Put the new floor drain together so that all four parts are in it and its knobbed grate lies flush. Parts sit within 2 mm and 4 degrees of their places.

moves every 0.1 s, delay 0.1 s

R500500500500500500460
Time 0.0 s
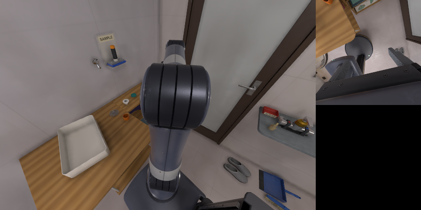C543 R515586370500600500571500571110e503520287

R496503501500500500460
R490508503500500500460
R481515506500499500500
R471522509
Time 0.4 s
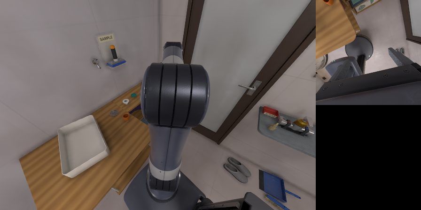C543 R512589371500600500571500571109e503520288

R464527510500499500460
R461529511500498500460
R460531512500498501460
R461531512501498501460
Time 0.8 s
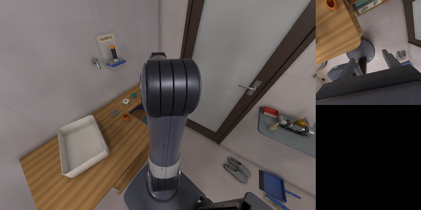C543 R496601376500600499569500573073e502521294

R461530512501498500460
R460530512500497500460
R460531513500497501460
R461530512501498501466
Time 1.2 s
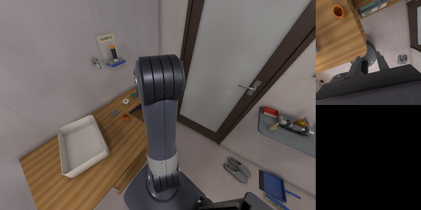C543 R479615381500600499566500575037e498523304

R460530512501498501500
R460530512500497500500
R461530512500497500500
R461531512
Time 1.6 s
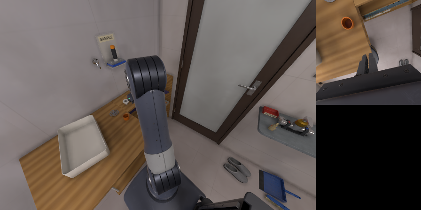C543 R461628387501600500563500577006e489528317

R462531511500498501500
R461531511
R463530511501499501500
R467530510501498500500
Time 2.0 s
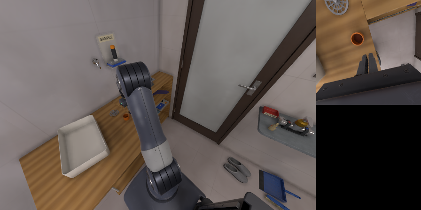C543 R444642392500600500561500579006e479537328

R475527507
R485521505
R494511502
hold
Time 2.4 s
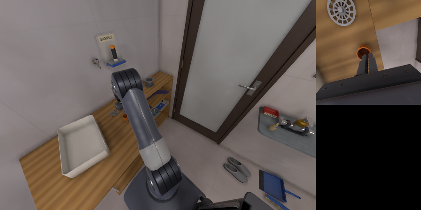C543 R434653395501600500560500580006e470546336

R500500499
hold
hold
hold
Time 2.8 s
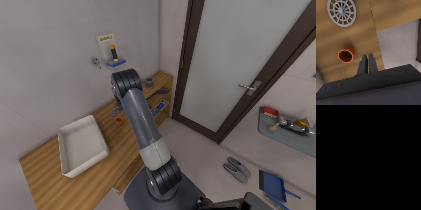C543 R434654395501600500560500580006e470547336

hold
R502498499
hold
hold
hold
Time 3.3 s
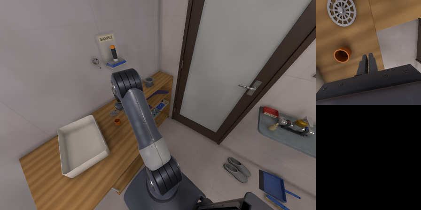C543 R434653395500600500560500580006e470546336

R497499496
R491498491
R483497484
R477497478500500501500
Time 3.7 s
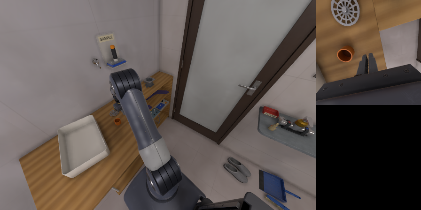C543 R431653392501600500560500580006e469546335

R475497476
R477497477
R482498482
R488499488
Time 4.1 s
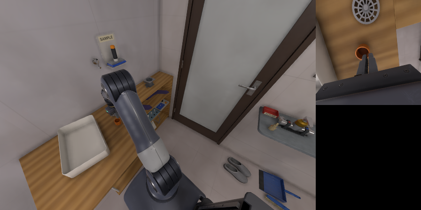C543 R420652383500600500560500580006e464544330

R495499494
hold
hold
hold
R501507500
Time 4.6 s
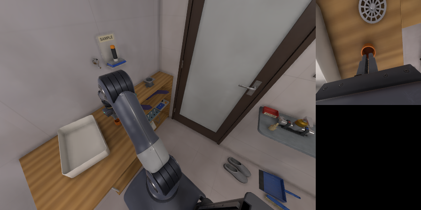C543 R418652380500600500560500580006e463544328

R501515500
R501521500
R501523499
R501519499
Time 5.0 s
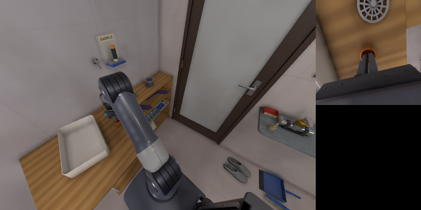C543 R418659381500600500560500580006e461547330

R501512500500500500513
R501506500
hold
hold
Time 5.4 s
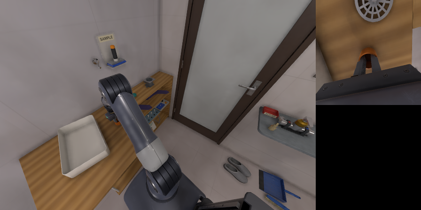C543 R418664381500600500560500580017e459550333

R501499499500500500506
R501498499
R501497499
R501494500
R501491500
R501488500
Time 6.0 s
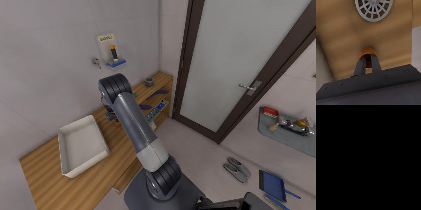C543 R418663381500600500560500580018e460549332

R500486499
R500487499
R501490500
R501495500
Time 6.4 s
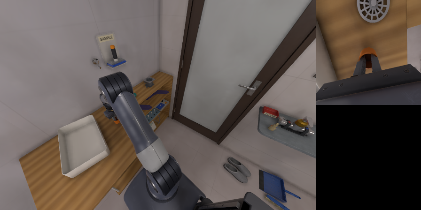C543 R418658380500600500560500580018e461547330

hold
hold
R501492498
R501484495
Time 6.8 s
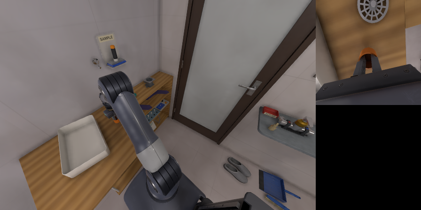C543 R418657381500600500560500580018e462546330

R500476487
R500471480
R500468475
R500469475
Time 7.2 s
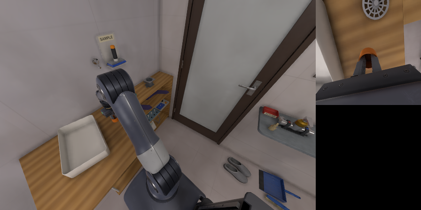C543 R418647375500600500560500580018e464541324

R499477480
R500485487
R501493494
R501497498
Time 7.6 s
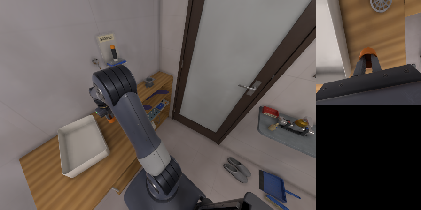C543 R417637367500600500560500580018e468535316

hold
hold
B500498500
B502492500
B504483500
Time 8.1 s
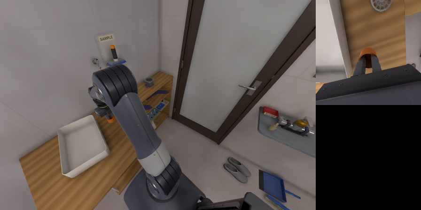C543 R417637367500600500560500580018e469534316

B505473500
B507465499
B509457499
B510451499
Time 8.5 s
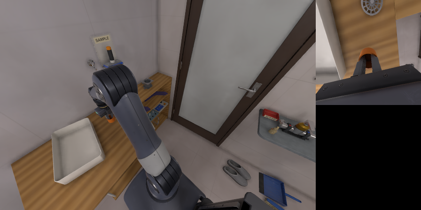C543 R418637367500600500560500580018e469534316

B511445499
B512440499
B513436499
B513435499
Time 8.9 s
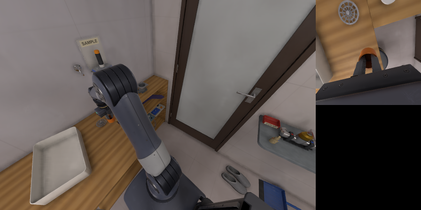C543 R418637367500600500560500580018e469534316

B514433499
B514434499
B514434499
B513437499
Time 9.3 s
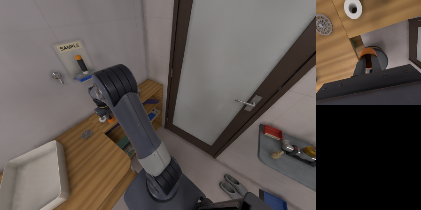C543 R417637367500600500560500580018e469534316

B512441499
B511447500
B509452500
B508459499
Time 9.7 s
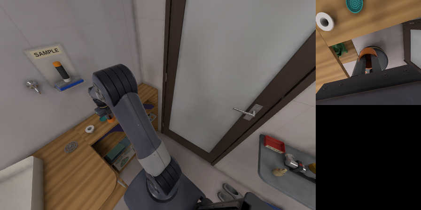C543 R417637366500600500560500580018e468534316

B507467499
B505476500
B503485500
B502493500
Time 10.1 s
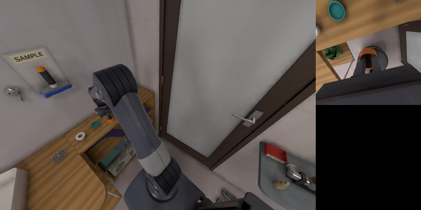C544 R417637366500600500560500580018e468534315

B506495500
B517490500
B530482500
B541476500
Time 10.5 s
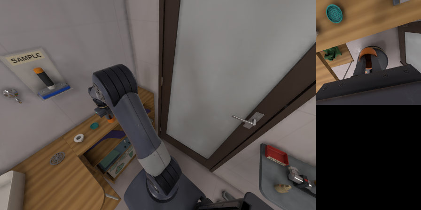C543 R417636367500600500560500580018e468534317

B547472500
B549471500
B547472500
B541475500
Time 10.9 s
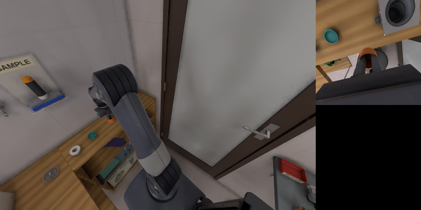C543 R417637367500600500560500580018e469534316

B532481500
B520488500
hold
hold
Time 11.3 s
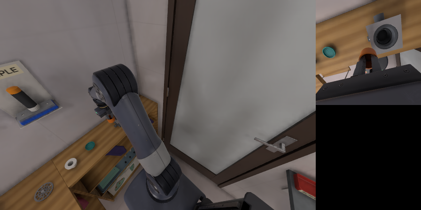C544 R418637366500600500560500580018e469534315

hold
hold
hold
hold
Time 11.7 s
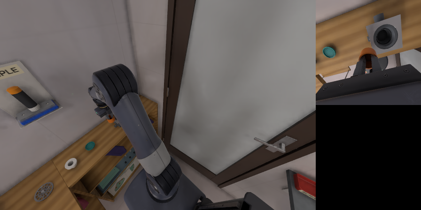C543 R417637367500600500560500580018e469534316

R501499500
R502495503
R503493508
R506497518
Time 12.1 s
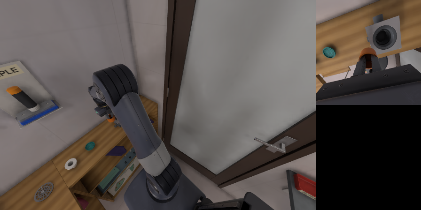C543 R418636368500600500560500580018e469534316

R509504526
R510509530
R509512528
R507511520
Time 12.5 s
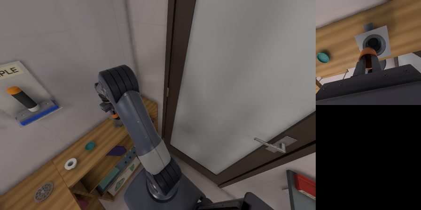C543 R421638379500600500560500580018e468537322

R504509512
R502505505
hold
hold
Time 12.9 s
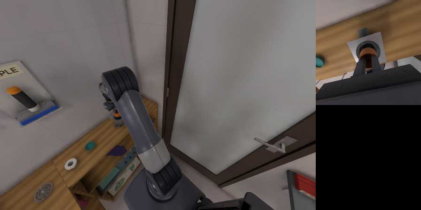C543 R422642384500600500560500580018e468541327

hold
R501505499
R501511498
R501515499
R501516499
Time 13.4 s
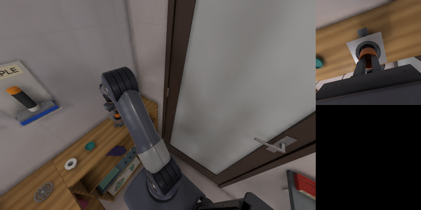C543 R422644383500600500560500580018e467541327

R502517499
R501517499
R501517500
R501517500
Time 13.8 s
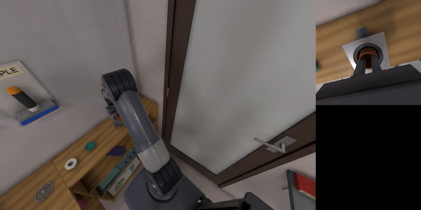C543 R423652383500600500560500580018e465544330

R501516500
R501515499
R501512499
R501508499
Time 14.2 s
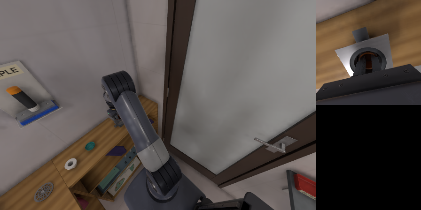C543 R423659383500600500560500580018e463547332

hold
hold
hold
R501500500500500500491
R501500500500500500491
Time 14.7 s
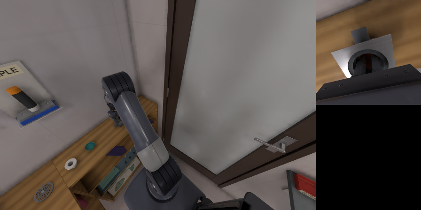C543 R423661383500600500560500580018e463548333

R501500500500500500493
R500499499
hold
hold
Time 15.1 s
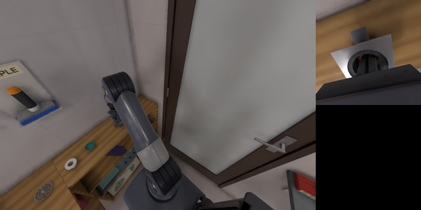C543 R423662383500600500560500580005e462548333

R501499500
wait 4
R501491499
R501482499
R501470500
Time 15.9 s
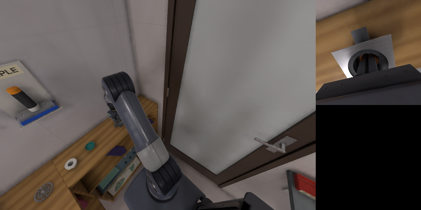C543 R423660383500600500560500580005e463547332

R501462499
R501464492
R501472483500500500540
R500486470500500500540
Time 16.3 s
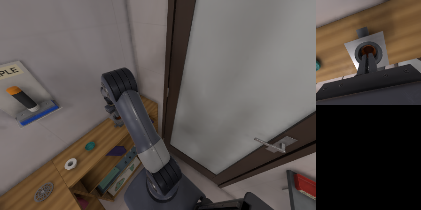C543 R423646382500600500560500580005e467541327

R496498459500500500540
R490504453500500500540
R484505453500500500540
R480506453499500500538
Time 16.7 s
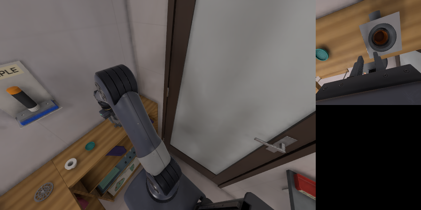C543 R420644366500600500560500580035e468535317

R478506454
R476506455
R475506457
R475507457
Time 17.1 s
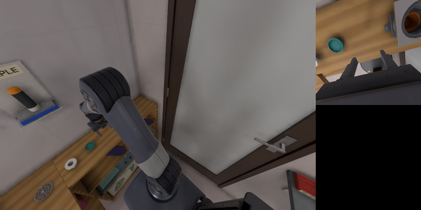C543 R410646346500600500560500580071e463534309

R474507457500500501500
R472506458
R471505458
R470506459
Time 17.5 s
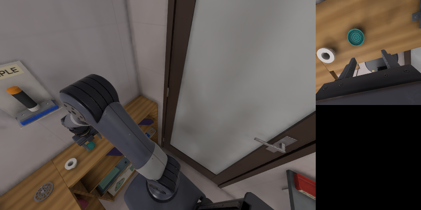C543 R398649327500600500560500580073e457535302

R469506462
R468505467
R470504474
R475503482
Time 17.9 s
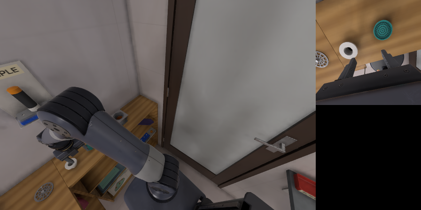C543 R384652311500600500560500580073e448540295

R479502488
R483502492
R487501494
R493500497
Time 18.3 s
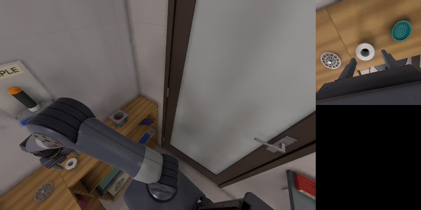C543 R374654304500600500560500580073e441545293

hold
hold
hold
R502506501
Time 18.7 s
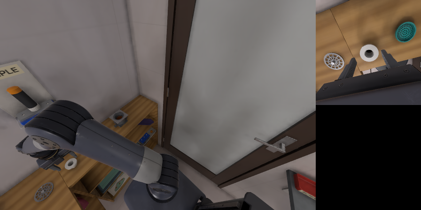C543 R372654303500600500560500580073e440546292

R503513501
R503513501
R502509501
R501505501
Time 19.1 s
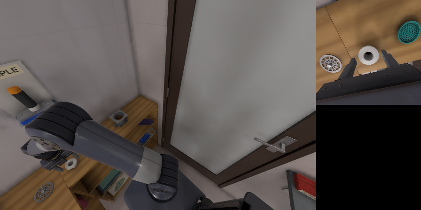C543 R372659304500600500560500580073e439548293

R501502500
hold
R501499500500500500479
hold
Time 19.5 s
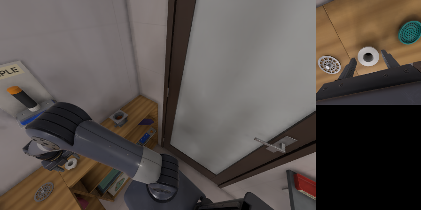C543 R372660304500600500560500580072e438549293

hold
hold
R501498500
R501495500
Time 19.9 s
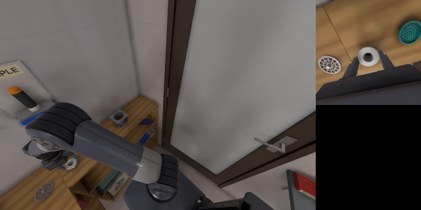C543 R372660304500600500560500580057e438549293

R501490500500500500492
R502486500
R502485500
R501490500
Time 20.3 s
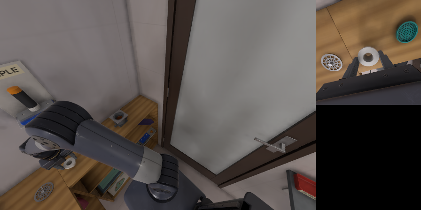C543 R372656304500600500560500580057e439547293

hold
hold
hold
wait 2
R508497504
